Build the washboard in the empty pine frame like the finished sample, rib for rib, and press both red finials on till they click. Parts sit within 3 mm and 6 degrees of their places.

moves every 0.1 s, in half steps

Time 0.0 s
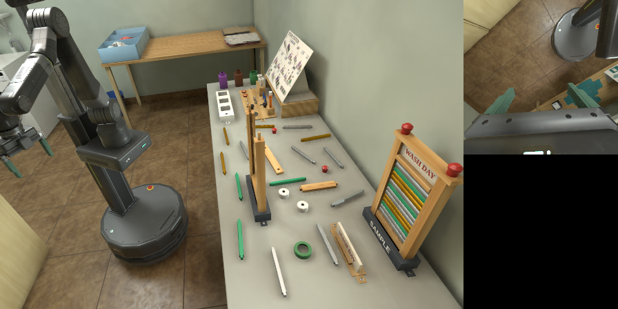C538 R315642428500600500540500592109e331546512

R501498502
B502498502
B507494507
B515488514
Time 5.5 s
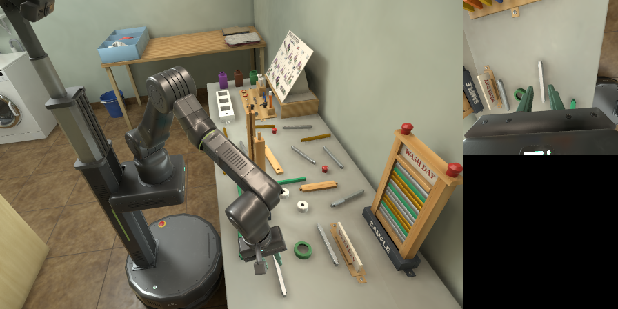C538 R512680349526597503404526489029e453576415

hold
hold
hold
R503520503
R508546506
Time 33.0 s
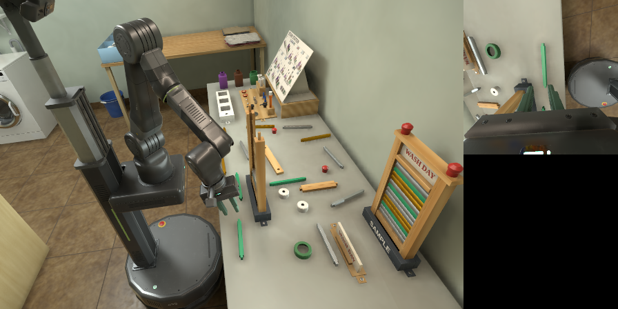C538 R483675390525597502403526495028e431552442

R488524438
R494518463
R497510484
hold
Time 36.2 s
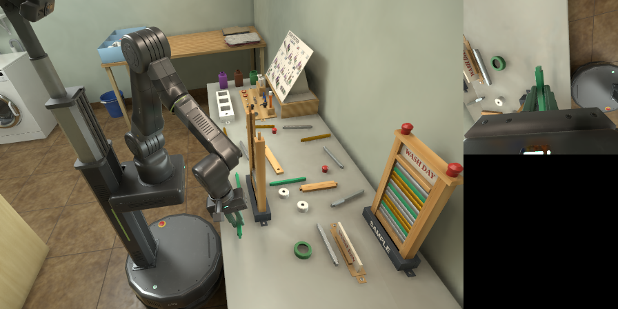C538 R489674383526597501403526495014e435555438

R508368525503496500500
R512370529
R516372536503498500500
R518376545503498500500
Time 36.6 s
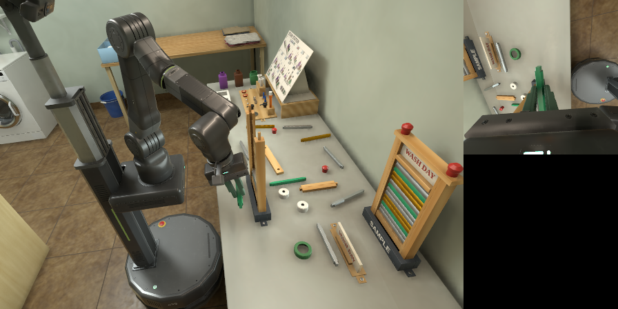C538 R492646389525597503404526494014e423548450

R522380552503496500500
R524382561
R528386566503496500500
R531390571
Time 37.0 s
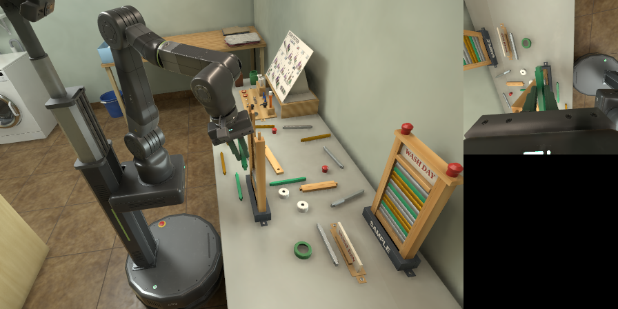C538 R497621401525597505404525492014e416545459

R532398576503498500500
R534416587503498500500
R535442594
R530486580503498500500
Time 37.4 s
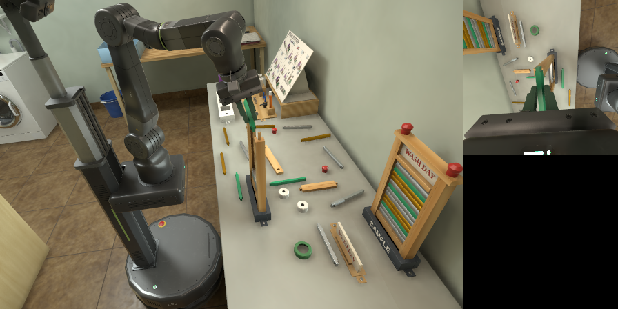C538 R505603419524597506404525491014e412544465

R519522555
R508532527
R501524510
R498512501
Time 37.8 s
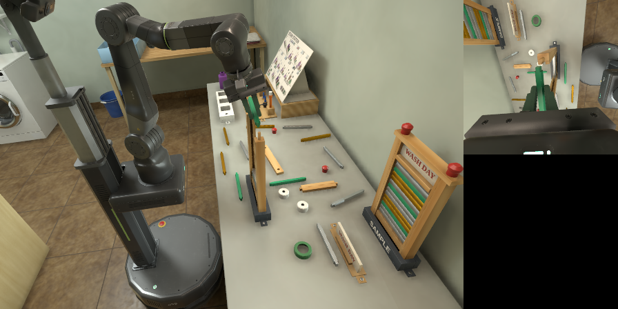C538 R508608426524597508404525491014e412544466

hold
hold
hold
R500514503
R500530503
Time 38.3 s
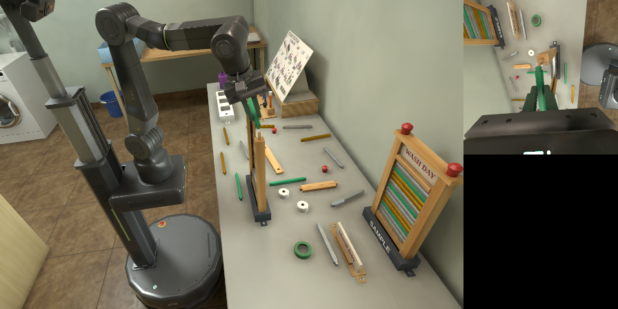C538 R508610426524597508404525491014e412544466

R498534504
R498528504
R498522504
R498518501
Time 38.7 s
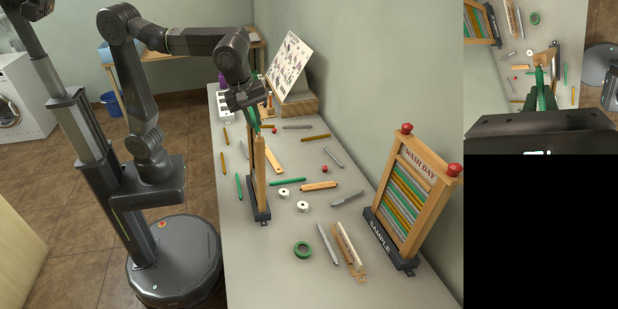C538 R508616427524597508404525491014e413544466

R499512496498500501500
R499508493497500500500
R499504496496500498500
R499502498494500500500
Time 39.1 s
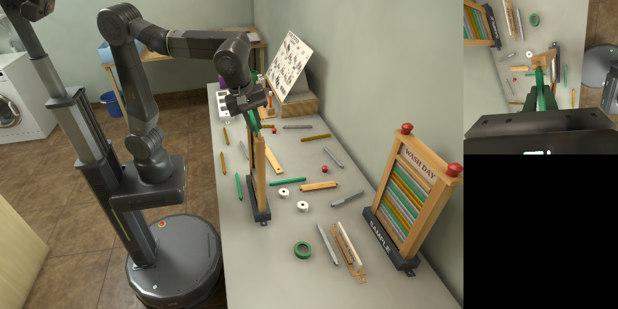C538 R508619426525597506404525490014e413544466

R498502501494500500500
R500504503
R497502503497500500500
R498502501
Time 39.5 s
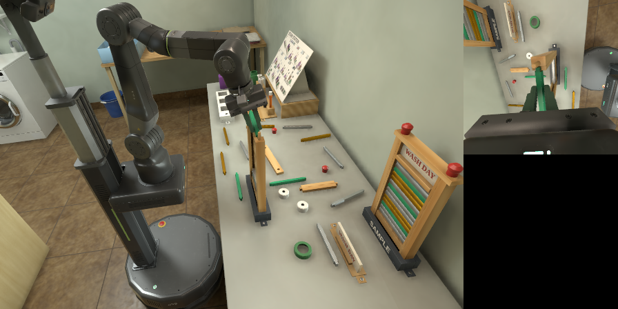C538 R508619426525597503404525489014e413544466

hold
hold
R498520501
R498546501
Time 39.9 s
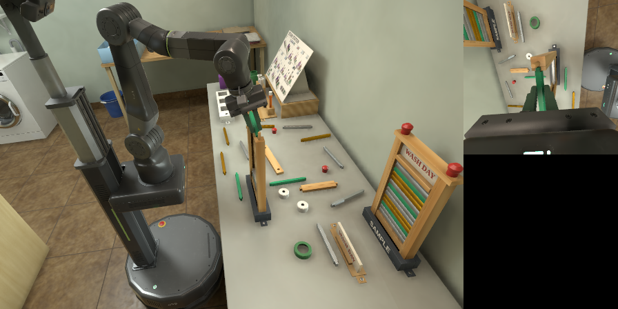C538 R508621426525597503404525489014e413544466

R498574501
R498592501
R498600501
R498600501
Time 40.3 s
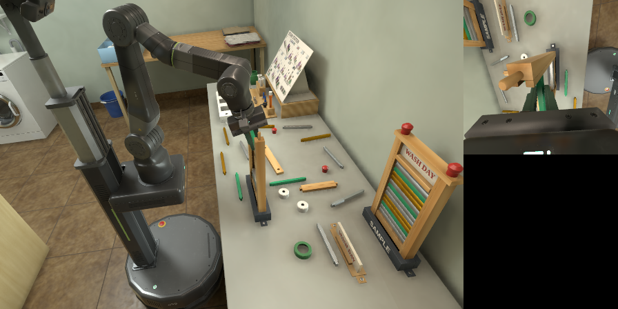C538 R508639426524597503404525489014e419545464

R498600501
R498600501
R498598501
R498598501
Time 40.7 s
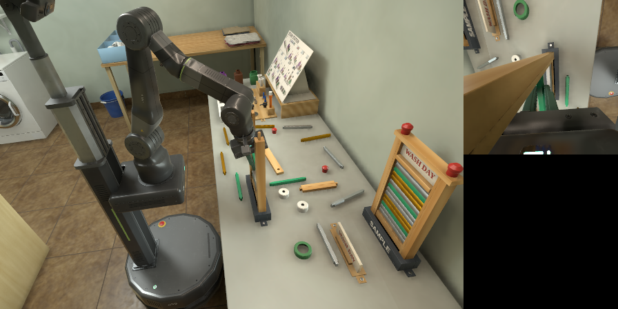C538 R508661426524597503404525489014e429548461

R498590501
R498580501
R498558501
R498538501500500500514
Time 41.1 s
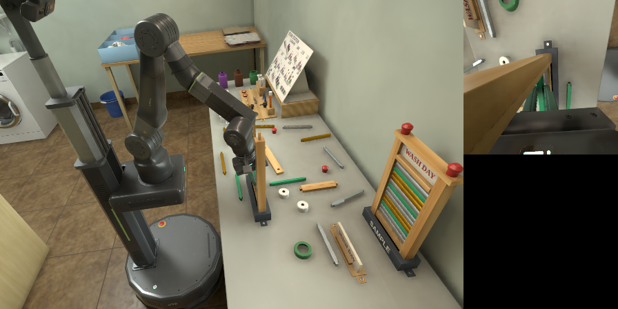C538 R508679426524597503404524489014e441553457

R498516501
hold
hold
hold
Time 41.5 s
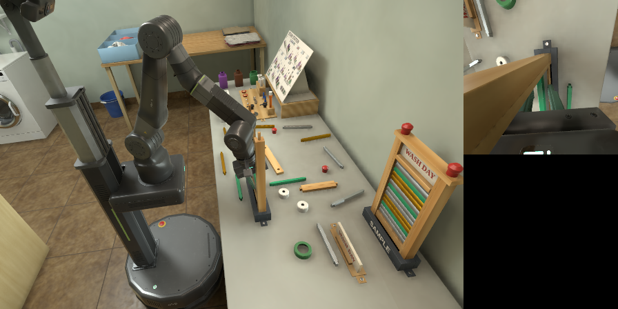C538 R508681426524597503404524489028e442553457

hold
hold
R498500501
R498486501
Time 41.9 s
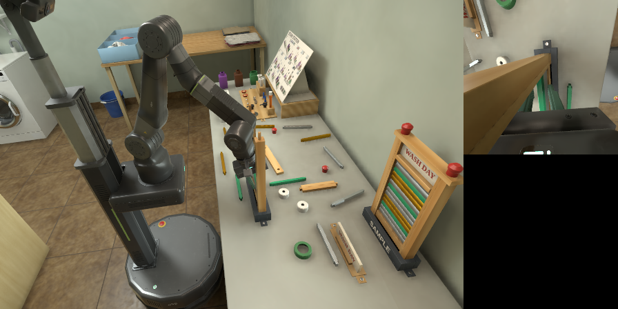C538 R508681426524597503404525489028e442553457

R498460501
R498424501
R498396501
R497378503
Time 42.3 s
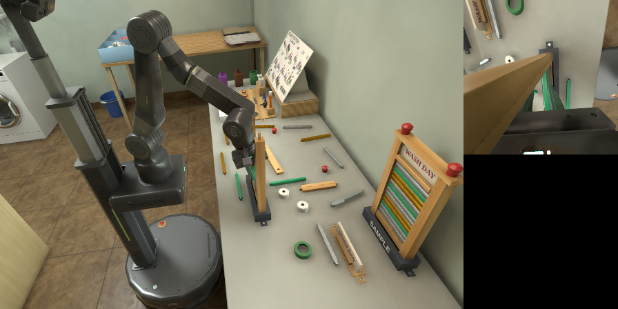C538 R508667426524597503404525489028e433549460

R500368506
R505366512
R512368519
R522378537500504500500
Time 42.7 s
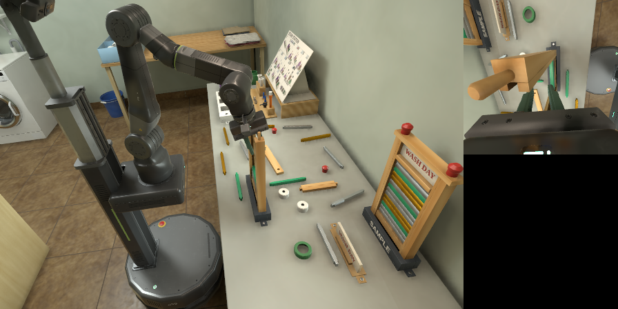C538 R509639428524597503404525489028e418545465

R536394559501512502500
R550424581503522503500
R563462596501530504500
R570502606501534504500
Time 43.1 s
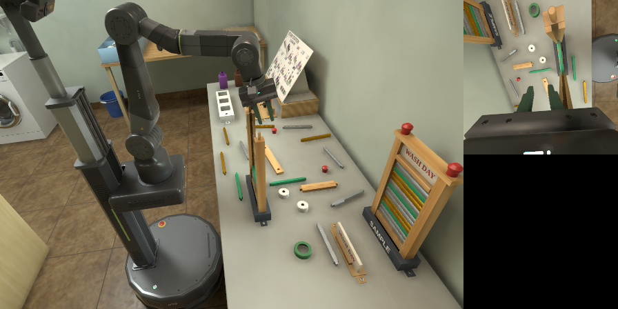C538 R519622444523597500403523504028e419545469

R570532609501538504500
R566550605503542503500
R562560600503544503500
R559566597500546503500
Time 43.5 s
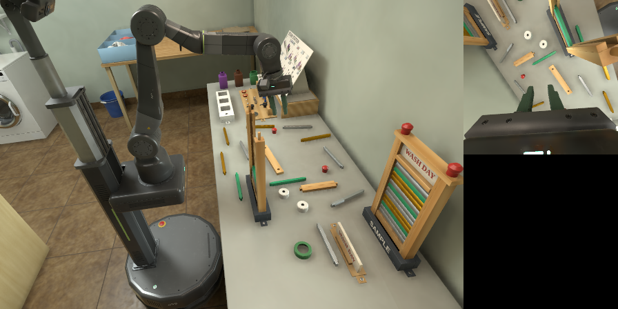C538 R533631466518598494407519533028e434549475

R561568596500548503500
R559568594500548500500
R559568594499548498500
R559566594499548498500
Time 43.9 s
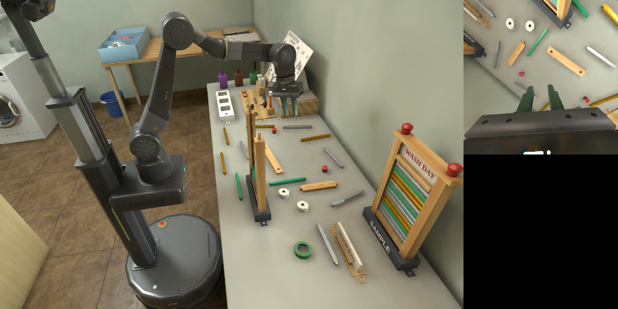C538 R547646487514598487424519562028e451558486

R559566594499546498500
R558566593497546497500
R558566593497544497500
R559566594497542497500
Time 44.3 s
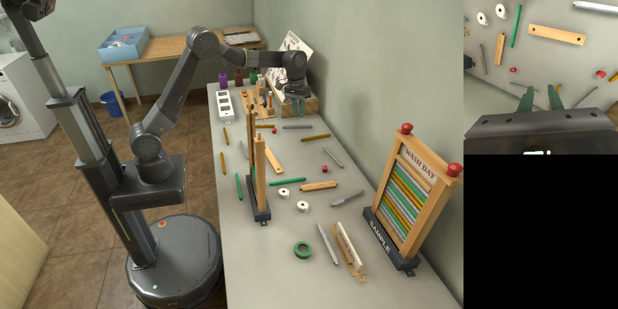C538 R560660507509598481449521584028e468574500

R559568594497540497500
R557564591496536495500
R553558584496532495500
R543548566499524496500
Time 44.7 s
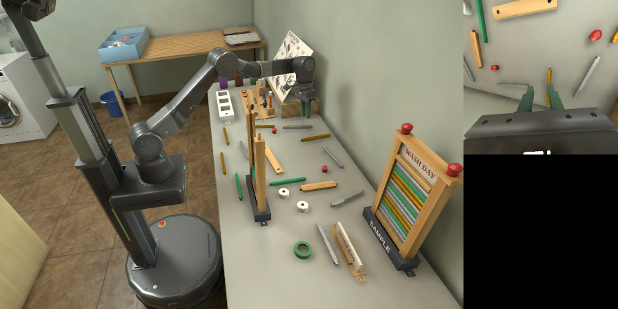C538 R572674527505597475474525593028e482599514

R528538544499516496500
R514522522500508497500
R504508507
hold
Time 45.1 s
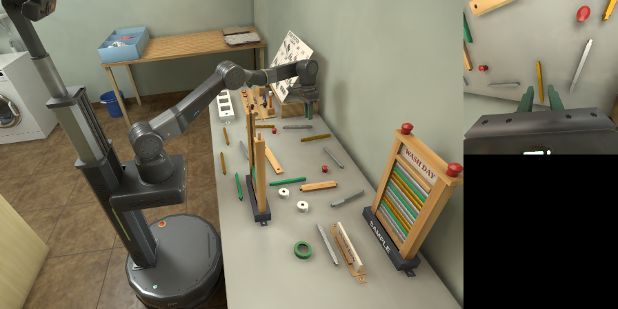C538 R576680534505597474482526595028e487612519

hold
R499498498
R500502497
R502522490
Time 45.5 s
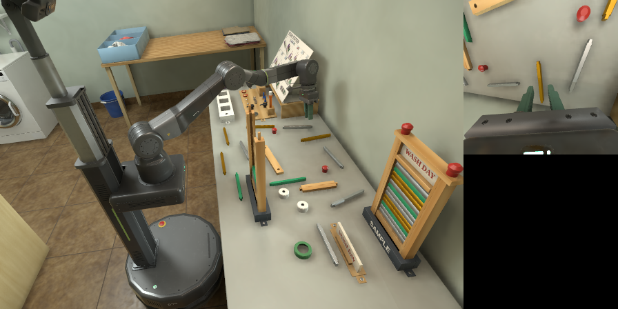C538 R577680533505597475482526595028e487612519

R505544482
R507568478
R507580475
R506578476
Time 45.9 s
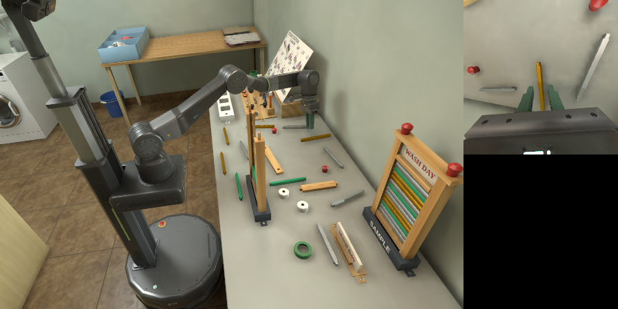C538 R578694529505597475482526595028e489616518

R504564480
R500546484
R499530487
R499514493
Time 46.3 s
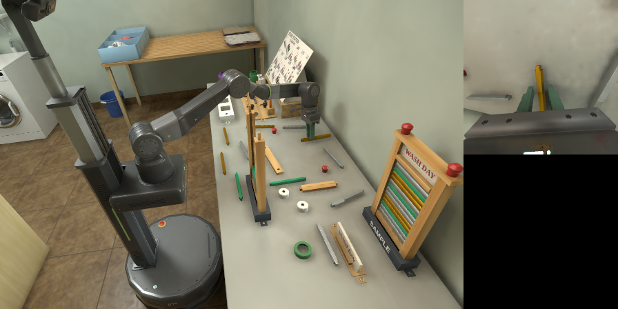C538 R579705526505597475482526595028e491620517

hold
hold
R499498498500500500472
R499498498
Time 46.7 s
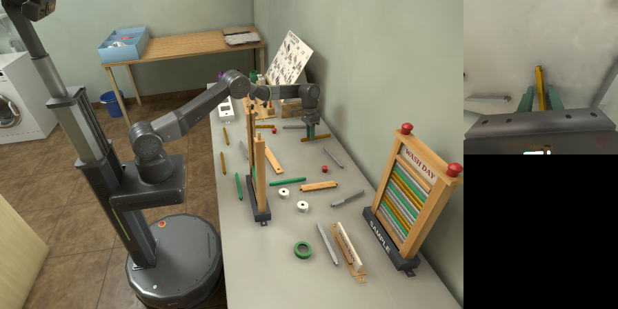C538 R579705526505597475482526595028e491621517

hold
hold
hold
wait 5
R497496497
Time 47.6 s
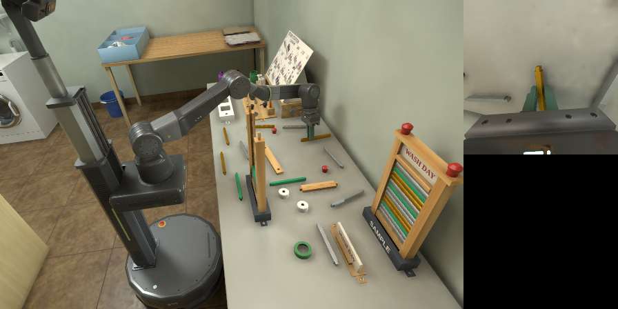C538 R579705526505597475482526595014e491621517

hold
hold
hold
R497474497
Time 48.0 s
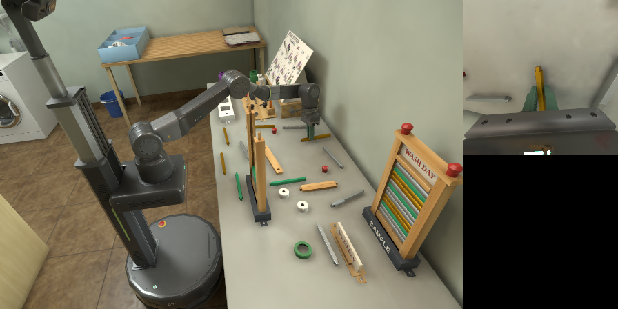C538 R579705526505597475482526595014e491621516

R493446492
R483418478
R473404460
R461396444
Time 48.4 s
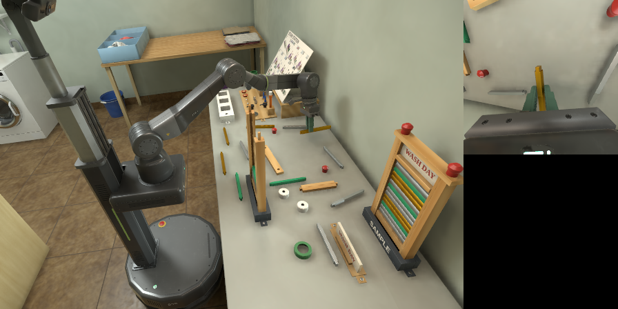C538 R575688520505597475482526595014e487607513

R453398435
R449402427500498500500
R448406426500494500500
R448406426503484503500
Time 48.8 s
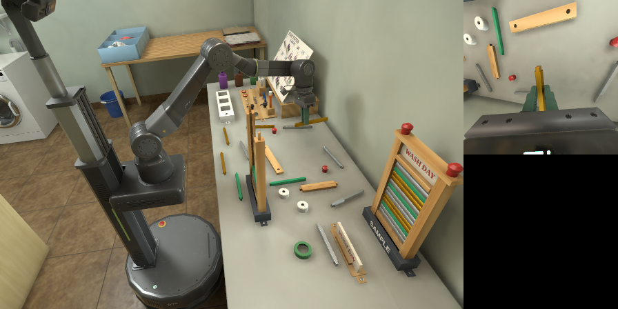C538 R565667505506597475478525594014e477584503

R447406427504474505500
R447408427504466505500
R447408427504462505500
R448408426505458503500
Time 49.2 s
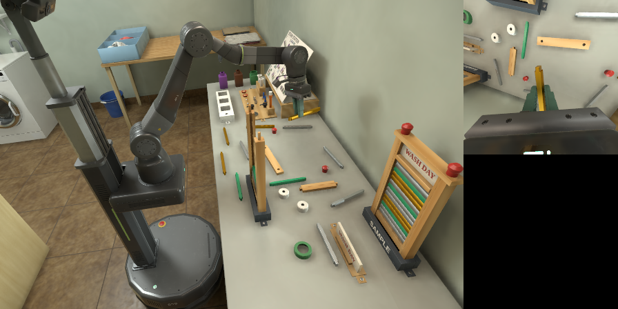C538 R554648490509598481454521586014e462566492

R448410426504456502500
R447410427504454502500
R445412426504454502500
R445414423504452499500
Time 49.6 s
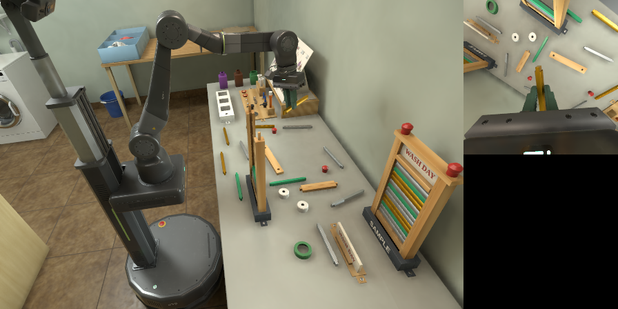C538 R542629474514598489428518567014e446554481

R443418423503450497500
R440420420502450499500
R439424418502452499500
R439430415502454496500
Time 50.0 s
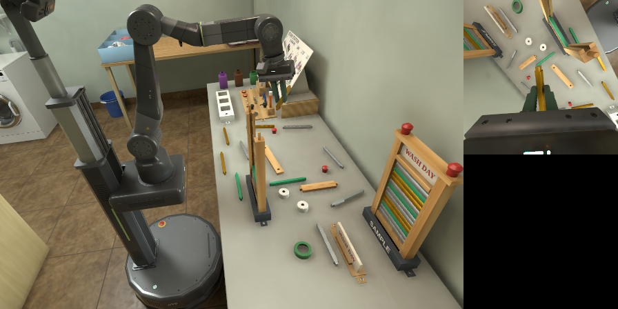C538 R530613457518598497409518537014e430548472

R436434412500454494500
R432442411499456496500
R429452408499458496500
R431470406499462496500
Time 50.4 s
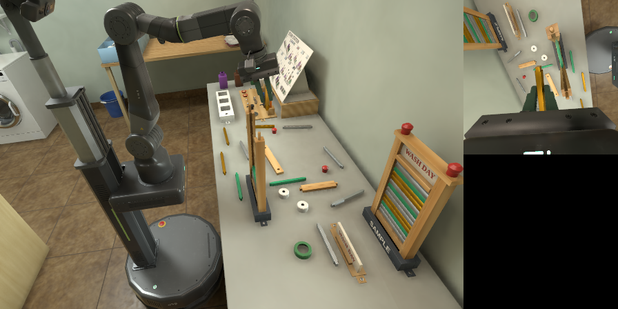C538 R516601437523597503403522507014e417545468

R436488412498466494500
R453516438499474496500
R472538466500484497500
R489538488499492498500
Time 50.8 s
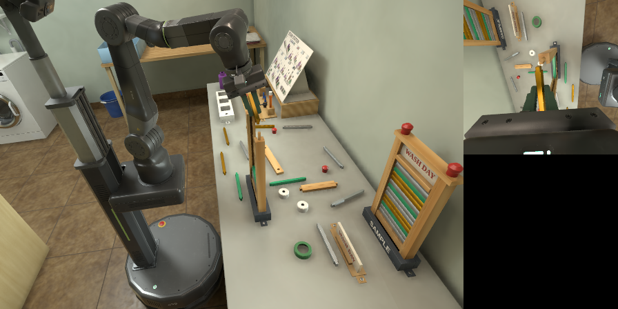C538 R507606425525597507404525491014e412544466

R497524500
R500510503
hold
hold
hold
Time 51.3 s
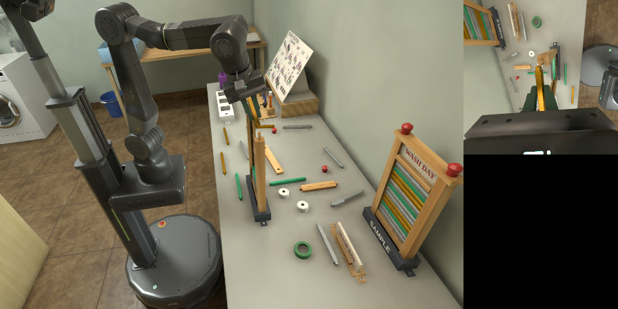C538 R507608425525597507404525490014e412544466

hold
hold
R498500504
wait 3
R500516503
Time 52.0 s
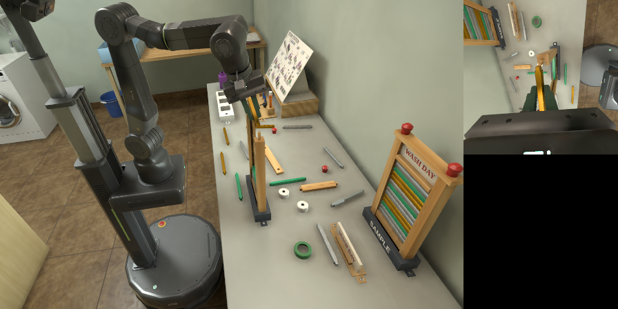C538 R507608426525597507404525490014e411544466

R501532504500500503500
R500534506
R498528504
R497520503
